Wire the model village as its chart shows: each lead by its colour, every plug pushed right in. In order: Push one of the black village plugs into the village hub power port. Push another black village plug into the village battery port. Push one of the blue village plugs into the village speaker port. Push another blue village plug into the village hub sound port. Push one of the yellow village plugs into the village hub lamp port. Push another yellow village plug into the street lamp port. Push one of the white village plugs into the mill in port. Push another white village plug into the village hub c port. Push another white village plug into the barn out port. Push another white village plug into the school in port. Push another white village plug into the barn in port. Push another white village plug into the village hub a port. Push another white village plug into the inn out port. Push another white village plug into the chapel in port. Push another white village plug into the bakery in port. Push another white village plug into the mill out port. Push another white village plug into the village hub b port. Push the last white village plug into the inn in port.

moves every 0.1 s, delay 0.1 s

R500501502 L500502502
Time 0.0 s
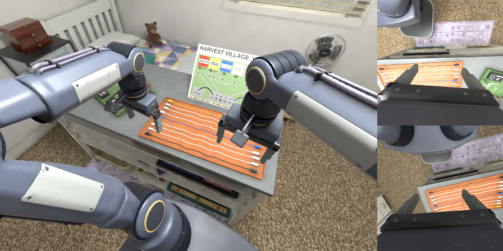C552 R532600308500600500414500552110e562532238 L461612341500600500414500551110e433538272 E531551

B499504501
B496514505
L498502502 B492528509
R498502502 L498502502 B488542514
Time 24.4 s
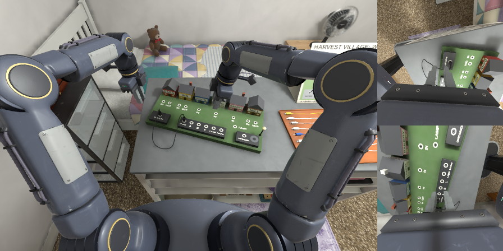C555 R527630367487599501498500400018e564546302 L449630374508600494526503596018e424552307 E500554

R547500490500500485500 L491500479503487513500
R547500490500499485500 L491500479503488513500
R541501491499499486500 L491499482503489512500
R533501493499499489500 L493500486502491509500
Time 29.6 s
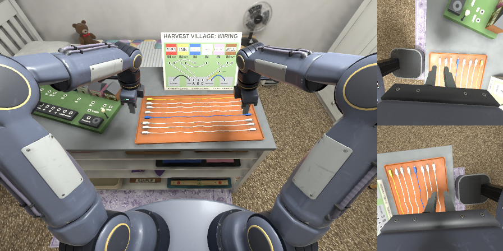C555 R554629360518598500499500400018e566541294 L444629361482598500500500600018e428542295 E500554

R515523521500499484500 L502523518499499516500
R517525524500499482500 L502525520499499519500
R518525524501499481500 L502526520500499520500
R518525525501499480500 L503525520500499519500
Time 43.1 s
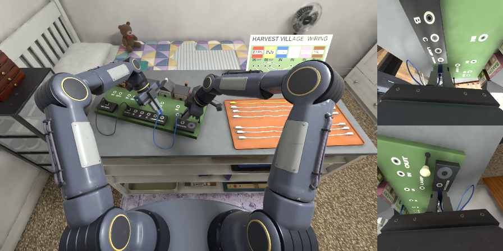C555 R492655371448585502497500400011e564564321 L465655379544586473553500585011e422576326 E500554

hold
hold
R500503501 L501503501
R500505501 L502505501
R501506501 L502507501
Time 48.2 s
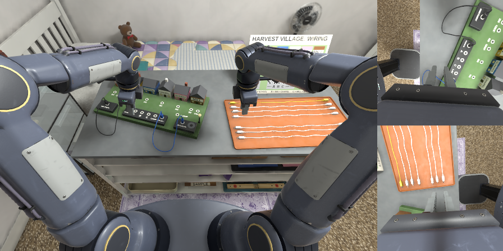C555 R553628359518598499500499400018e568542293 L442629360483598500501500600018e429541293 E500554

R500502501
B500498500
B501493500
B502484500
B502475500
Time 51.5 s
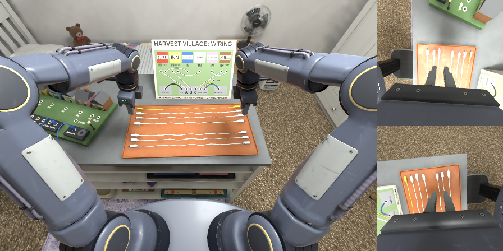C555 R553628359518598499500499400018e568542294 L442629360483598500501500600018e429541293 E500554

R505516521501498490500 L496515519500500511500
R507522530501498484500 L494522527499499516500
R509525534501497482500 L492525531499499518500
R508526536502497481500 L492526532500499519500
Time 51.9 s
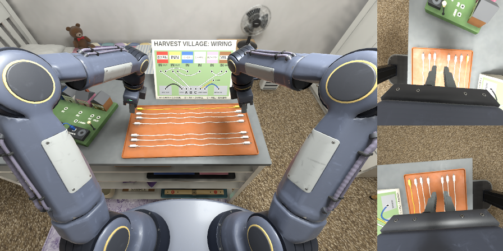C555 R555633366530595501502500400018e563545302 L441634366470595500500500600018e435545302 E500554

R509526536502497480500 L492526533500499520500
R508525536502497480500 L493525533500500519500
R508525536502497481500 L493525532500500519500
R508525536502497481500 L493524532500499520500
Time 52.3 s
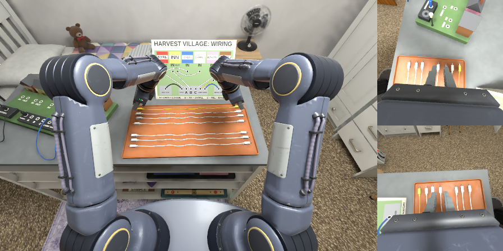C555 R558644380555584504506501400018e551557316 L438644379445584499499501600018e448557317 E500554

R508525537502496480500 L494524533500499520500
R508525537502496480500 L493525534500500520500
R507524535502497481500 L494525531500500519500
R506526529501498485500 L495527525500500515500
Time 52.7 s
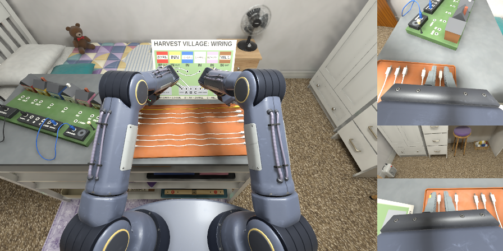C555 R562653395575566508511501401018e538574328 L435653392424565498498501600018e461576329 E500554

R504529522501498489500 L497529519500500511500
R502526512501498494500 L498525511500500506500
R501522505 L500521505
R501512502 L499512502
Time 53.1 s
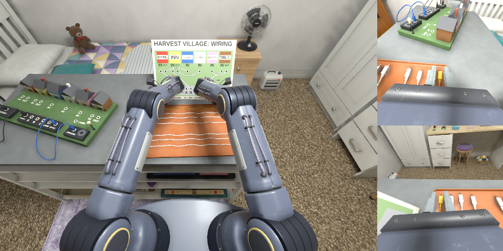C555 R564664403585552511513500401018e531592334 L434664399415552497497501600018e467597335 E500554

R500506501
hold
hold
hold
hold
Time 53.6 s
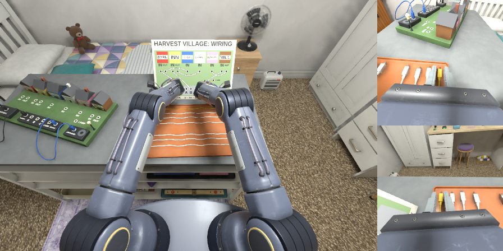C555 R564666403585552512514500401018e531594335 L433666400415552497497500600018e467599336 E500554

R501504502500500499500 L501505502
R502506502 L501507502501500501500
R501509502 L501510502
R500509502 L501509502
R500511501 L500511501
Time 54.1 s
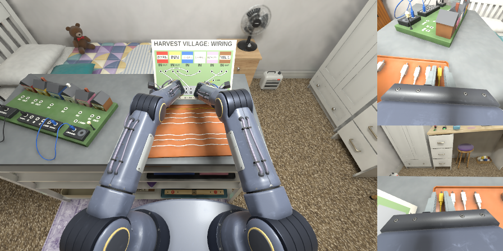C555 R564668404585551512514500401018e531595335 L434668400414551498497499600018e468601336 E500554

R500511501 L500511501
R500508501 L500508501
hold
hold
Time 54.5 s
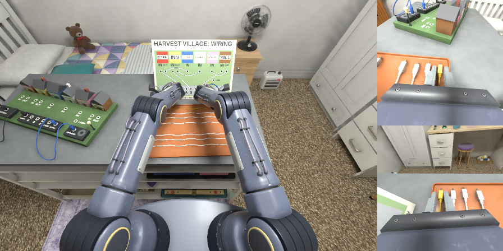C555 R564671404585551512514500401018e531598336 L434671400414551498497499600018e468603336 E500554

hold
hold
R500503502
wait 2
R500503501499501500500
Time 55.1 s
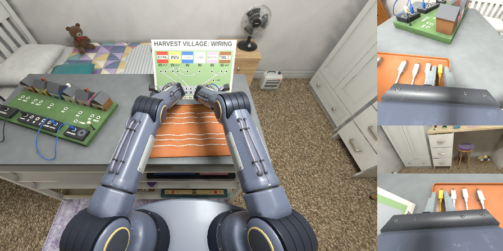C555 R564671404585551512514500401018e531598336 L434671400414551498497499600018e468603337 E500554

hold
hold
R500503501500500500482 L500502502499500500482
hold
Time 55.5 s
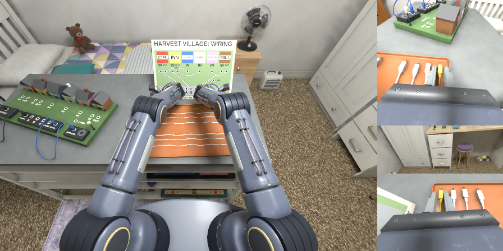C555 R564671404585551511513500401018e531599336 L434671400414551498497499600018e468603337 E500554

hold
hold
hold
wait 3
R500494501 L501492501
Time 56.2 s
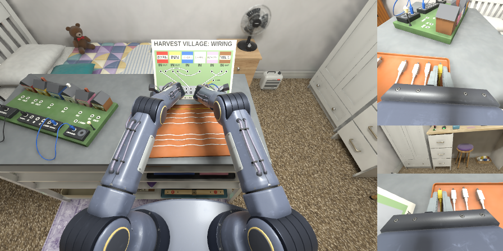C555 R564671404586551511513500401011e530599336 L434671400414551498497500600011e468604337 E500554

R498484498500500502500 L502482499500500499500
R497474488500501506500 L504475490501500494500
R495473475499502511500 L505474478500500489500
R494474464498502516500 L506474467500501484500
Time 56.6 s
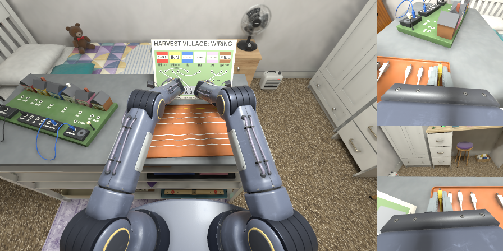C555 R563664400583555511512501401011e531591334 L434664397417555498497499600011e467595335 E500554

R493477457498503518500 L507477461500501482500
R494478455498503519500 L507479459500500481500
R494478455498504520500 L507478458499500480500
R493478456498504520500 L507478458499500480500
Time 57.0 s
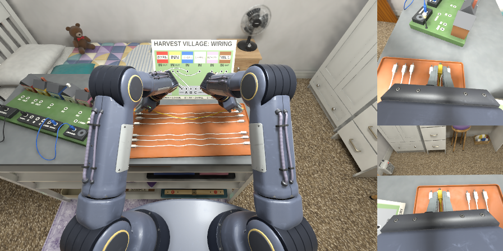C555 R561653383566574507509501400011e542566324 L437653381433574500499499600011e458567325 E500554

R493478456498504520500 L507478459499500480500
R493477455498503520500 L507477459500500480500
R493477454498503520500 L507476458500500480500
R492476455498503520500 L507476458499501480500
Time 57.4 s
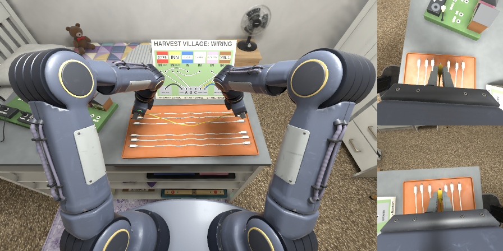C555 R558643364544590503504502400011e556549308 L440643363457590500500499600011e443548308 E500554

R493477457498503519500 L507478461499501481500
R494480464498503516500 L506481468499500484500
R495486474498502512500 L504486476499500488500
R497494488498501507500 L502493488
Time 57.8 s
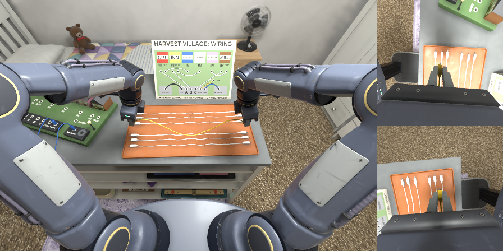C555 R555634348521598501500501400011e568539289 L443634349479598501500499600011e430539289 E500554

R499499497
L500502502500500500500
L500502502
hold
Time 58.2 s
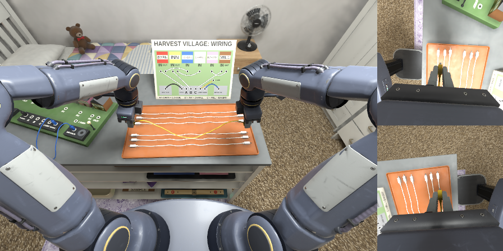C555 R554633345517599499500499400011e570538284 L443633346483599500501500600011e427538285 E500554

hold
hold
hold
B500502500
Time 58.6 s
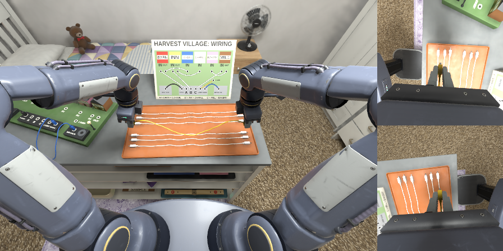C555 R554633346517599499500500400011e570538284 L443633346483598501501500600011e427538285 E500554

B499507500
B499515500
R499501501 B498524500
B498532500
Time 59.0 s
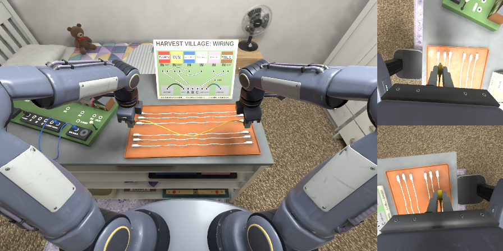C555 R554633346517599500500500400011e571538285 L443633346483598501501500600011e428538285 E500554

B497540500
B497546500
B496553499
B495558499
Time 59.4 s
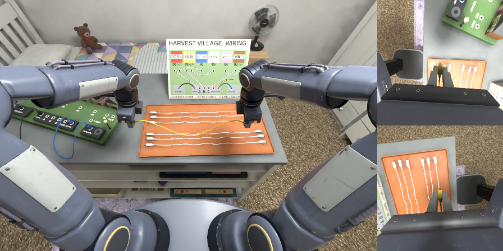C555 R554633346517599500500500400011e573538285 L443633346483598501501500600011e430538285 E500554

B495565499
B495569500
B495570500
B494573500
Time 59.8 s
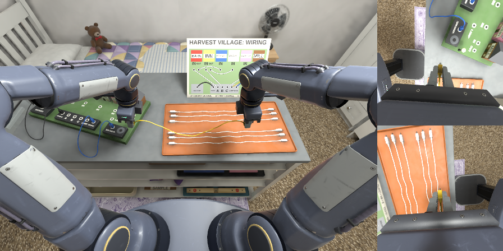C555 R554633346517599500500500400011e574538285 L443633346483598501501500600011e431538285 E500554

B494575499
B494575499
B495577500
B495573500
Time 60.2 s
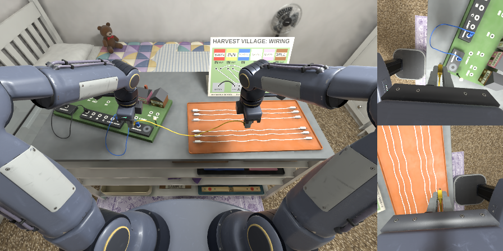C555 R554633346517599499500500400011e574538285 L443633346483598501501500600011e431538285 E500554

B495570500
B495566499
B495562500
B495557500
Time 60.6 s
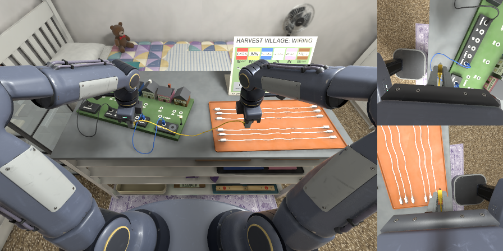C555 R554633346517599500500500400011e574538285 L443633346483599501501500600011e431538285 E500554

B496552500
B497546499
B497538500
B498530500
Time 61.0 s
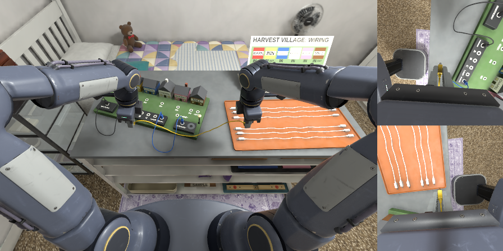C555 R554633346517599500500500400011e573538285 L443633346483599501501500600011e430538285 E500554

B498521500
B499513500
hold
hold
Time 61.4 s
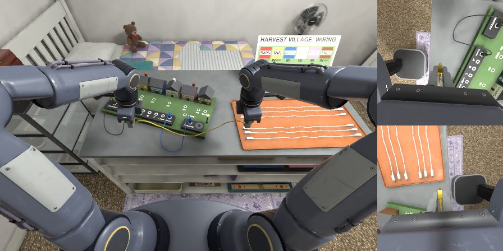C555 R554633346517599500500500400011e571538285 L443633346483599501501500600011e428538285 E500554

hold
hold
hold
R484504499500501505500 L500506503499502497500
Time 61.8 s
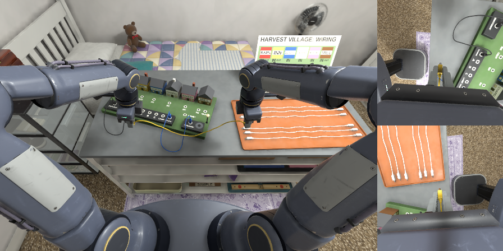C555 R554633346517599500500500400011e570538284 L443633346483598501501500600011e427538285 E500554

R467506496501502510500 L499511504498505493500
R452507494501503514500 L498515506498507490500
R445507493501503516500 L498516506498508489500
R442508492501503518500 L499517507497509488500
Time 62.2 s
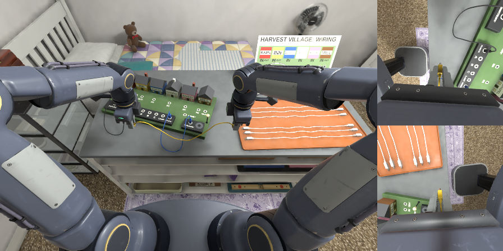C555 R540635344503600501496501400011e570538285 L443637348493600499508502600011e426539286 E500554

R444508492501503518500 L499517507497509488500
R442508493501504519500 L499517507497509488500
R443507494501503518500 L499516506498508488500
R443507495501503519500 L499517506497508488500
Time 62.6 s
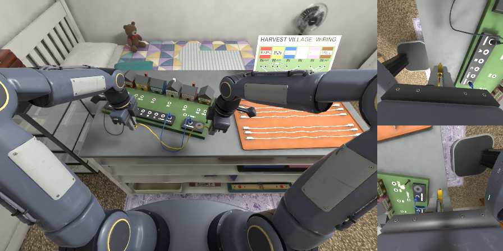C555 R517637340478598503492501400011e569539287 L443643350509599495521503598011e422542291 E500554

R447506500501503518500 L499517506497509488500
R456505515501501516500 L500516507497509489500
R466504532501497513500 L500515507497509488500
R480503546501495511500 L502513507497508488500
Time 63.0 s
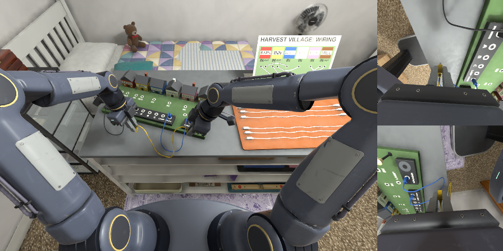C555 R497639343457590505490500401011e567542294 L442649352524596489533503594011e417548297 E500554

R490502552500494508500 L503511508497508488500
R498502551 L505510511497508489500
R501503549501499502500 L509510515497508490500
R502504547 L516506523497507492500
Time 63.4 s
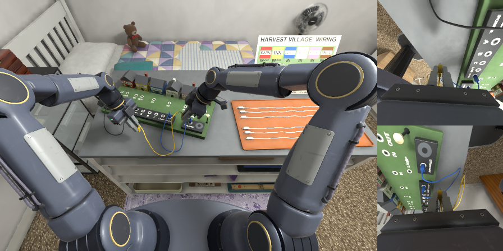C555 R493640362449586501496499400011e567552309 L444654355538591481544501590011e412555304 E500554

R504505546 L523502530497506494500
R504506545500500500500 L527498532497505496500
R503510543 L528498532498505496500
R502522530 L527499531
